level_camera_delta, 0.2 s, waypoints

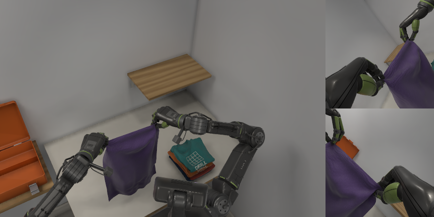R 8 940 870, -43 85 31, -69 -53 49, 0, tips 16 39 125, 21 50 126, 4 46 125, -13 47 122, -28 49 110. L -189 936 742, 11 83 54, -19 55 -81, 0, tips 15 -46 121, 22 -57 125, 4 -56 124, -13 -53 122, -28 -55 109. Base. Camera 1429, 3 70 72, 100 -5 0

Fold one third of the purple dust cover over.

R500500500t502522491i499487495m501495497r500500500l500500500 L500500500t502490495i498510497m500501499r500500500l500500500 B500500500
